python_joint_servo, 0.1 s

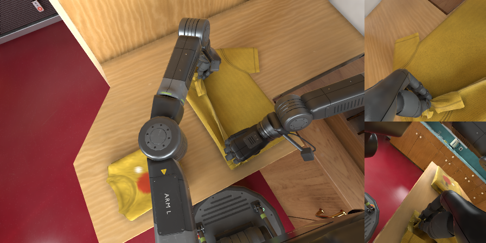R joints 116 42 -117 129 113 -28 -32, 315 -20 836, -3 15 -99, -17 97 15, 0, tips 14 40 125, 21 53 126, 4 52 126, -13 50 122, -28 52 109. L joints 97 -5 -80 32 92 -82 -45, 625 -24 838, -5 36 -93, -13 92 36, 0, tips 12 -41 124, 20 -52 126, 4 -54 126, -13 -49 122, -28 -51 109. Torso joints 182. Base. Camera 245 159 1532, 33 -8 -94, -33 -94 -3
right.servo_j([2.019, 0.732, -2.035, 2.259, 1.979, -0.486, -0.562])
right.gripper.move(0.000)
right.move_thumb(0.014, 0.040, 0.125)
right.move_index(0.021, 0.053, 0.126)
right.move_middle(0.004, 0.052, 0.126)
right.move_ring(-0.013, 0.050, 0.122)
right.move_little(-0.028, 0.052, 0.109)
left.servo_j([1.699, -0.092, -1.405, 0.562, 1.605, -1.431, -0.788])
left.gripper.move(0.000)
left.move_thumb(0.012, -0.041, 0.124)
left.move_index(0.020, -0.052, 0.126)
left.move_middle(0.004, -0.054, 0.126)
left.move_ring(-0.013, -0.049, 0.122)
left.move_little(-0.028, -0.051, 0.109)
torso.move(0.182)
base.move(0.000, 0.000, 0.000)

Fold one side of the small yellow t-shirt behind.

right.servo_j([2.052, 0.710, -2.049, 2.262, 1.961, -0.500, -0.518])
right.gripper.move(0.017)
right.move_thumb(0.015, 0.028, 0.124)
right.move_index(0.021, 0.066, 0.126)
right.move_middle(0.004, 0.063, 0.124)
right.move_ring(-0.013, 0.063, 0.122)
right.move_little(-0.028, 0.066, 0.109)
left.servo_j([1.687, -0.056, -1.383, 0.618, 1.615, -1.405, -0.775])
left.gripper.move(0.017)
left.move_thumb(0.015, -0.028, 0.124)
left.move_index(0.021, -0.063, 0.125)
left.move_middle(0.004, -0.065, 0.125)
left.move_ring(-0.012, -0.063, 0.122)
left.move_little(-0.028, -0.068, 0.110)
